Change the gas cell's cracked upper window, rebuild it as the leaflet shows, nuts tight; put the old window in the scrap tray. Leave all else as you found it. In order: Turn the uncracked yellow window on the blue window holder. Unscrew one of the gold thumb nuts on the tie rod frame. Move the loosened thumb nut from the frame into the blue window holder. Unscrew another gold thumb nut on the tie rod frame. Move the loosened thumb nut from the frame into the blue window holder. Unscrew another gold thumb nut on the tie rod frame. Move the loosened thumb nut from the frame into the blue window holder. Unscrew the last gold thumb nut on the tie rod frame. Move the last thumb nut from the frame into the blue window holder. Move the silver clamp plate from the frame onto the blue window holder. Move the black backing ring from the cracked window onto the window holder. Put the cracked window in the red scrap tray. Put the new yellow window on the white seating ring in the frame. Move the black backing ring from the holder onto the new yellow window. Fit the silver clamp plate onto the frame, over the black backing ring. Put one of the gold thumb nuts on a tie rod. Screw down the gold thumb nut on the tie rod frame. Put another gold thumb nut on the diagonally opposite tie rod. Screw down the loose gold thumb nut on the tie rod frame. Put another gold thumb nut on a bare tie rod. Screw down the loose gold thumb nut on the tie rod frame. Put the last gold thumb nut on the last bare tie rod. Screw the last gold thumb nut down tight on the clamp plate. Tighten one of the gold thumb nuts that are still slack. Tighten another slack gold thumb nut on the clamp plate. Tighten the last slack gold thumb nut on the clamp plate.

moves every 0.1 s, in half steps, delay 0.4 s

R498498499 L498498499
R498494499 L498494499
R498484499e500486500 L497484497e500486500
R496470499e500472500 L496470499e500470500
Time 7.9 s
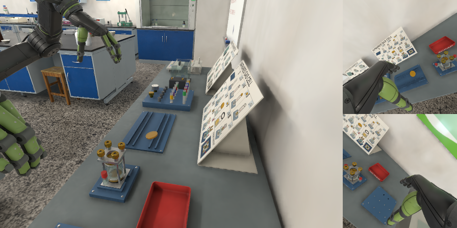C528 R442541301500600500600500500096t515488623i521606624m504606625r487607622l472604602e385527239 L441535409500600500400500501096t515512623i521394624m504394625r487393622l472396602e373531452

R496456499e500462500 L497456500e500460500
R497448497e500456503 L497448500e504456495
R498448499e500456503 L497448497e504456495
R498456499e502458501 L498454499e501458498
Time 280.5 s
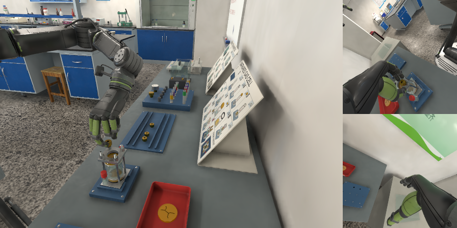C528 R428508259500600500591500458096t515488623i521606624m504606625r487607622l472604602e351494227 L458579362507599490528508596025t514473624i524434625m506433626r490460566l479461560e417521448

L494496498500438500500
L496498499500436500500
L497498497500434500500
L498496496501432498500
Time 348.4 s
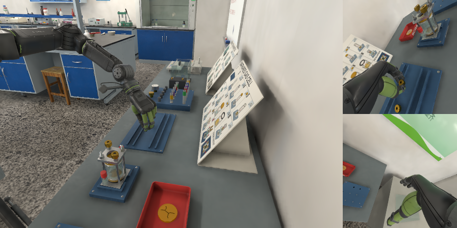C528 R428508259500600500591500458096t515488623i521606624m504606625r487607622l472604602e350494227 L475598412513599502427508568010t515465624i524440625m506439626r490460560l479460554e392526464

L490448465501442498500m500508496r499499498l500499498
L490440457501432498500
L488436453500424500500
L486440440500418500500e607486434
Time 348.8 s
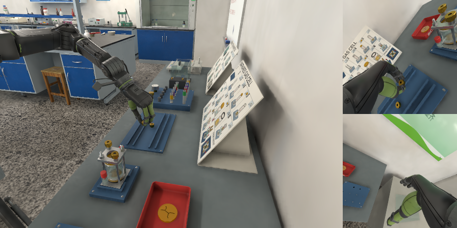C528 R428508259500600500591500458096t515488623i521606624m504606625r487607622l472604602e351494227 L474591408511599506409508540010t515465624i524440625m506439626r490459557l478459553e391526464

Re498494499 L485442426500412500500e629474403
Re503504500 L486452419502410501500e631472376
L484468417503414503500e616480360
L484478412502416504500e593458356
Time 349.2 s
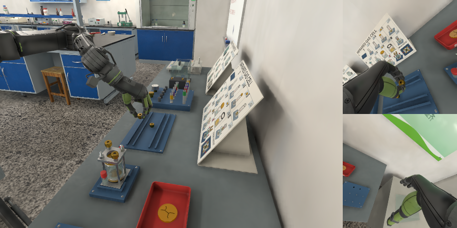C528 R428508259500600500591500458096t515488623i521606624m504606625r487607622l472604602e351494227 L472579400508599511401508494010t515465624i524440625m507439625r490458556l478458551e400526460

L485488405500410503500e573424336
L486494400502400501500e551418322
L486506409503408500500e530450340
L489520427502430501500e514490383
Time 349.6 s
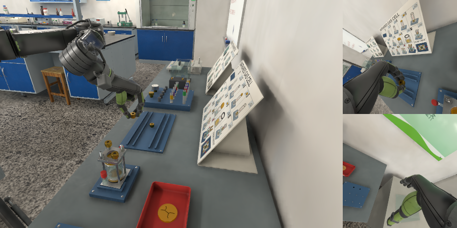C528 R428508259500600500591500458096t515488623i521606624m504606625r487607622l472604602e351494227 L470571380498599513430508429010t515465624i524440625m507439625r490458556l478458551e431518429

L491528458499458502500e506504431
L495528485497482500500e502500464
L497520500e500498484
L499508504500500500500
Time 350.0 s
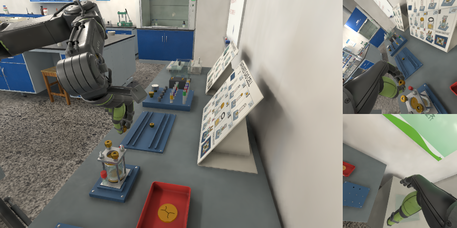C528 R428508258500600500591500458096t515488623i521606624m504606625r487607622l472604602e351494227 L467572361490599511487509401010t515465624i524440625m507439625r490458556l478458551e439507397

hold
hold
hold
hold
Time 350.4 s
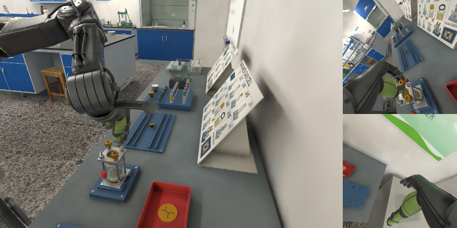C528 R428508259500600500591500458096t515488623i521606624m504606625r487607622l472604602e351494227 L467577359489599509496509400010t515465624i524440625m507439625r490458556l478458551e440507392

hold
L497498503
hold
hold
hold
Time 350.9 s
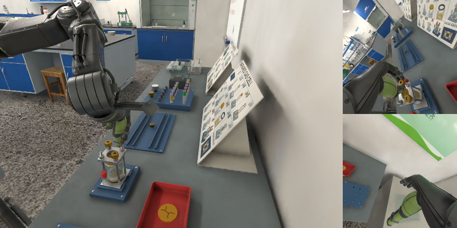C528 R428508259500600500591500458096t515488623i521606624m504606625r487607622l472604602e351494227 L467577359489599509495509401010t515465624i524440625m507439625r490458556l478458551e440507392

L498500499e498492490
L498502499
hold
L499498502
hold
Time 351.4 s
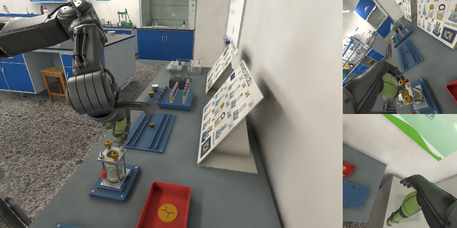C528 R428508259500600500591500458096t515488623i521606624m504606625r487607622l472604602e351494227 L467577359489599509495509400010t515465624i524440625m507439625r490458556l478458551e439506392

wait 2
L499498502
L499500502
L499504502
L497506500
L497506500
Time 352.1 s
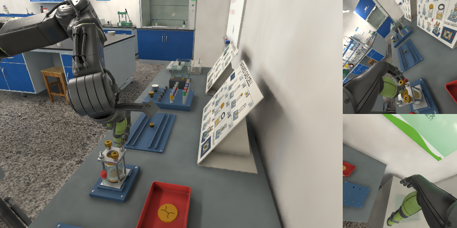C528 R428508259500600500591500458096t515488623i521606624m504606625r487607622l472604602e351494227 L467577359489599509495509401010t515465624i524440625m507439625r490458556l478458551e439506392

hold
hold
hold
L499500502
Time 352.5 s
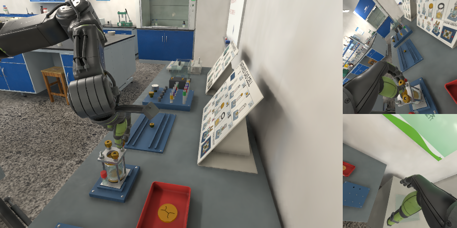C528 R428508259500600500591500458096t515488623i521606624m504606625r487607622l472604602e351494227 L467579358489599509495509400010t515465624i524440625m507439625r490458556l478458551e440507391

L499504502
L497506500
L497504500500504500500
L497502500498528499500
L497502500498556499500
